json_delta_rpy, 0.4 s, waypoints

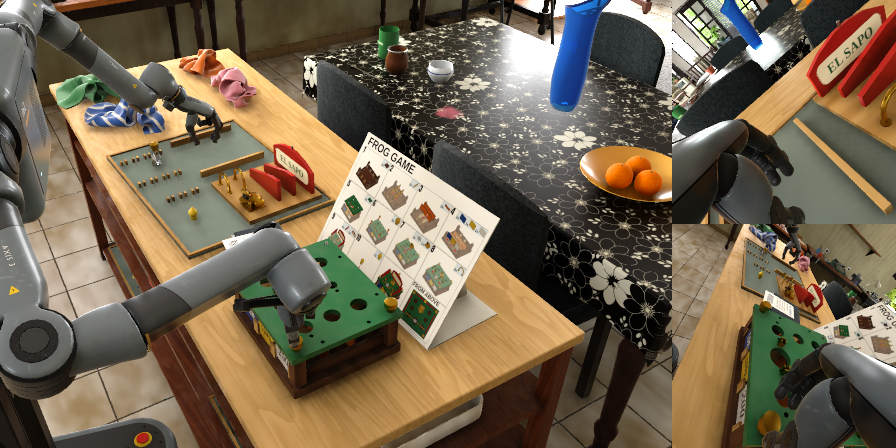R 494 -298 163, 0 0 -100, 23 97 0, 34, tips 17 22 123, 26 72 125, 6 72 125, -13 41 66. L 452 597 85, 1 0 -100, -99 -17 -1, 33, tips 17 -22 124, 26 -71 125, 6 -71 125, -13 -40 67. Base. Camera 326 -1125 983, 23 78 -58, 96 -29 -1

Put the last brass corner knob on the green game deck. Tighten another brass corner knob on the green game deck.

{"right": {"position": {"x": -0.2, "y": 0.0, "z": 0.1}, "rotation": {"roll": 0.0, "pitch": -0.1, "yaw": 0.0}, "thumb": {"thumb_x": 0.0, "thumb_y": 0.1, "thumb_z": 0.0}, "index": {"index_x": -0.1, "index_y": 0.1, "index_z": 0.0}, "ring": {"ring_x": -0.1, "ring_y": 0.0, "ring_z": -0.2}}, "left": {"position": {"x": -119.6, "y": 97.2, "z": -13.3}, "rotation": {"roll": 0.2, "pitch": 0.0, "yaw": 5.3}, "thumb": {"thumb_x": -0.1, "thumb_y": -0.1, "thumb_z": 0.0}, "index": {"index_x": -0.4, "index_y": -0.5, "index_z": -0.1}, "middle": {"middle_x": 0.0, "middle_y": 0.4, "middle_z": 0.0}, "ring": {"ring_x": 0.0, "ring_y": 0.0, "ring_z": 0.1}}}
